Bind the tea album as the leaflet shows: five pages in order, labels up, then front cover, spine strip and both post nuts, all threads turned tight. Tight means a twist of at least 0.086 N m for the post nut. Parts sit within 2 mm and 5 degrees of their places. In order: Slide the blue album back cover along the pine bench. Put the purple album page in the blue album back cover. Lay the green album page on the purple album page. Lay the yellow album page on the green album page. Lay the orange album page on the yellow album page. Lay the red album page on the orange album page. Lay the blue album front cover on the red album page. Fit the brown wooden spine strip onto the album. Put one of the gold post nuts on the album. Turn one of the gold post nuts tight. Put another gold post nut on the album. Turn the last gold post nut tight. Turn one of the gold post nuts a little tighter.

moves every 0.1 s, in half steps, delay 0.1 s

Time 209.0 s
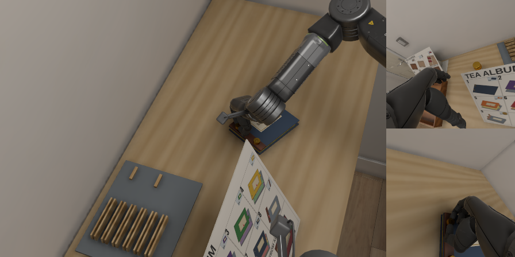C551 R524775473499600500477500597004t517533606i518560607m507544569r491540562l480539555e588698496 L506701310500600500599500513096t515512623i521394624m504394625r487393622l472396602e575702272

R503500497499610499500t502507497i501492497m500500497l500500498
R500500497499608499500t502508496i502491496m500500497r500501497l500501498
R500500497499610499500m500500497r500501497
R500500497500610500500l500501499
R500500497500608500500m500501498r500501498l500501499e474516472
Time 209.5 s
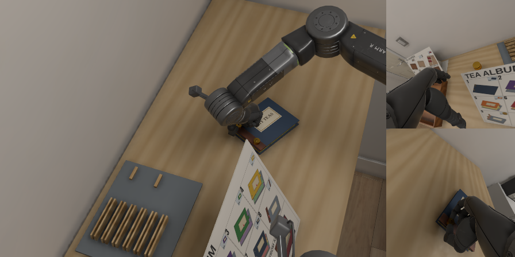C551 R524775472500600500569500573004t517533606i519560607m507544564r490541558l479540552e573700484 L506701310500600500599500513096t515512623i521394624m504394625r487393622l472396602e575702272

R500500500500608500500
R500500500499608501500
R500500500499608501500r499502499l500501499
R500500500499608501500
R500500500499608501500
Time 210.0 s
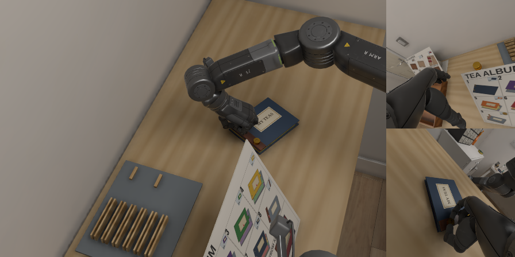C551 R523775471500600501599500485005t517533606i519560607m507545563r490543556l478542551e569705480 L506701310500600500599500513096t515512623i521394624m504394625r487393622l472396602e575702272

R501500501499610501500
R500500503499610501500
R500500503500610503500
R500500503500610503500
R501500501499606501500
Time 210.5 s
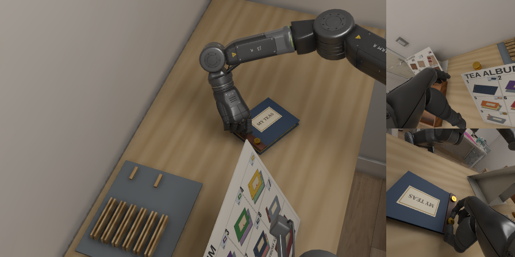C551 R522775472500600501542501409005t517533606i519560607m507545563r490543556l478542550e580707490 L506701310500600500599500513096t515512623i521394624m504394625r487393622l472396602e575702272

R501500501499600501500
R501500501500592503500
R501498501500574503500
R503498500500550503500
R501498499500526503500
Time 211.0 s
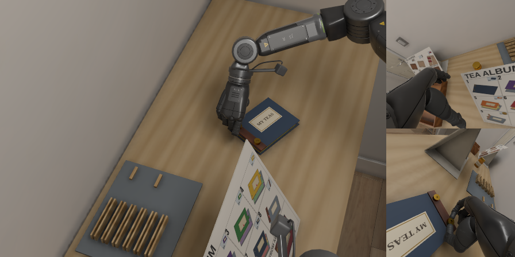C551 R522775472500600500466500406005t517533606i519560608m507545563r490543556l478542550e599705501 L506701310500600500599500513096t515512623i521394624m504394625r487393622l472396602e575702272

hold
hold
R503496500500498500500t502506497i501494497
R504494499500492500500t501502499i500498499
R503486497501468499500t500499500i500501500
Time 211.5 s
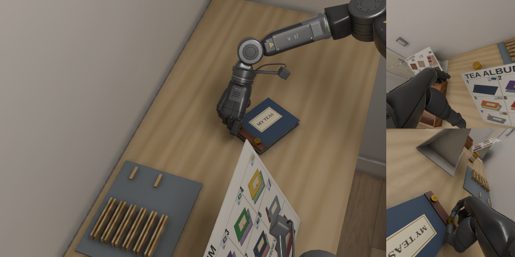C551 R522775472500600500460500408005t518533606i519560608m507545563r490543556l478542550e602704503 L506701310501600500599499513096t515512623i521394624m504394625r487393622l472396602e575702272

R503478497503440500500t500498500i500501500e451500480
R502482496501412501500t500497501i500501500e426502465
R502492496500394500500t500497500i500503500m500500501
R502498496501384499500i499503500m500499504r500498504l500499503
R503498497501382499500m500498507
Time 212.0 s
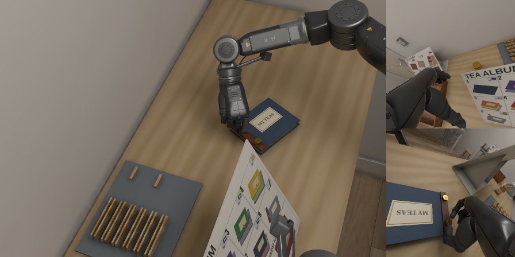C551 R523773472499600500528500404010t518529606i519563608m507545563r490543556l478542551e589705496 L506701310500600500599500513096t515512623i521394624m504394625r487393622l472396602e575702272

R504496496501380499500m500499507r500498507l501498506
R506496497501382499500m500500506r500500504l501499503
R504496499503382500500m499501504r500500504l501498503
R504496499503380500500l501499503e470482471
R504496499503382500500m500500502r500500502e481468482
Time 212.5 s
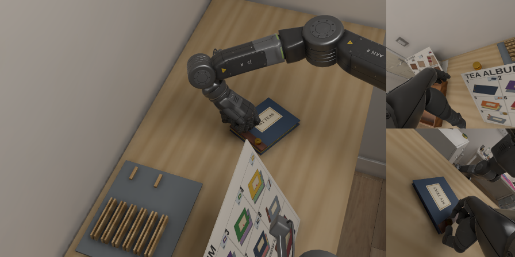C551 R523773471499600500598501478010t518529606i518565608m506544573r490541563l479539557e572706483 L506701310500600500599500513096t515512623i521394624m504394625r487393622l472396602e575702272

R504498502501382499500r500500502
R504498502501382499500l500500501
R504498502503384500500r500499501e518476519
R503496500501384501500
R503496500501384499500
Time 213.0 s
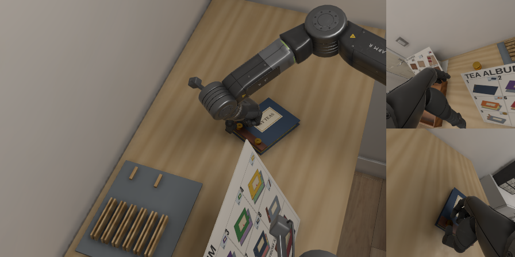C551 R524773472499600500566500576010t518529606i518565608m506543574r490540566l479539559e572699483 L506701310501600500599499513096t515512623i521394624m504394625r487393622l472396602e575702272

R503498500501384499500
R501498501500382500500
R501498501500382500500
R501498501500384500500
R500504500501394501500
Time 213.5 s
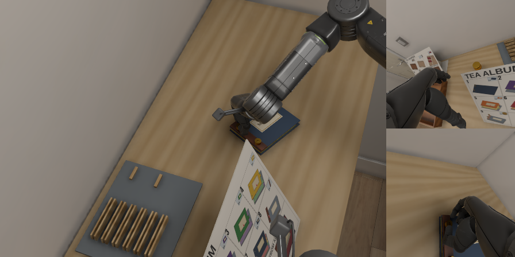C551 R524773473501600500466500594010t518529606i518565608m506543574r490540566l479539559e587697495 L506701310500600500599499513096t515512623i521394624m504394625r487393622l472396602e575702272

R500508500500410503500
R501506499499446501500
hold
hold
hold
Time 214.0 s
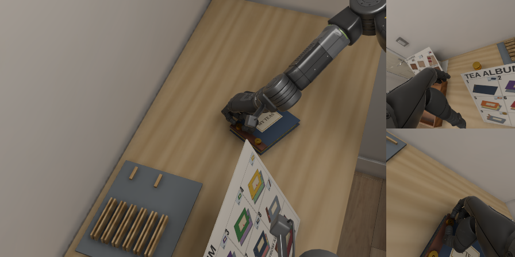C551 R524774472500600500422500563010t518529606i518565608m506543574r490540566l479539559e602700503 L506701310500600500599500513096t515512623i521394624m504394625r487393622l472396602e575702272

hold
R503502500t500505501i500495500
R503504500
R503504500500504500500t500501500i501495500
R503500500500508500500t500498499i500499499
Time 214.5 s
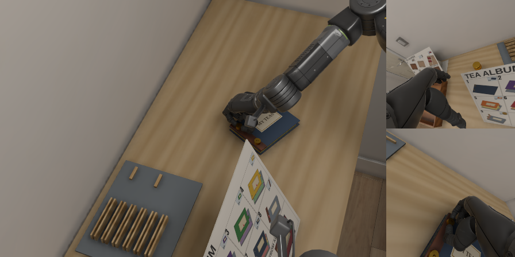C551 R524775473500600500423500564005t518532607i518561608m506543574r490540566l479539559e603700503 L506701310500600500599500513096t515512623i521394624m504394625r487393622l472396602e575702272

R501498499500520500500t500502498i500496498m500500499r500500499l500501499
R503498497500534500500t501507497i501494497m500500497r500500497l501500497
R503498497500554500500t501506498l501501497
R503498497500574500500m500500497r500500497e434490468
R502500496500592500500t501506497i501494497m500500497r500500497l501500498
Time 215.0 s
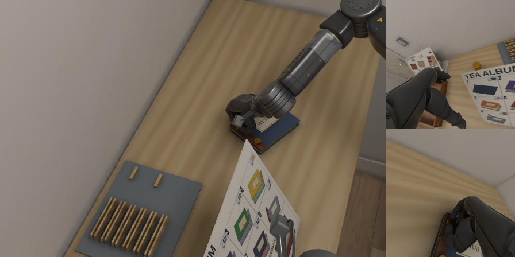C551 R524775473500600499447500585005t518532606i518560607m507543572r490540563l479539557e596699500 L506701310500600500599500513096t515512623i521394624m504394625r487393622l472396602e575702272

R502500496501602499500t500507496i501493496m500500497l500500498
R502500496501606499500i501492496m500500497r500500497l500500498e428502450
R501498499500608500500m500500497l500500498
R501498499500608500500t501506497m500500497r500501497l500501498
R501498499499608499500
